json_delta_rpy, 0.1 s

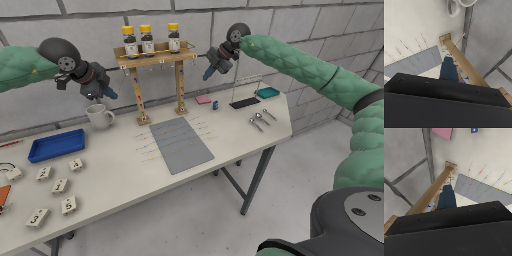R 760 -452 197, 38 41 -83, -82 -26 -51, 0. L 778 -59 197, 34 -45 -83, 79 -34 51, 0. Camera 138 -45 504, 68 -37 -63, -48 -88 0

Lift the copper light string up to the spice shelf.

{"right": {"grip": 0.20}, "left": {"grip": 0.20}}
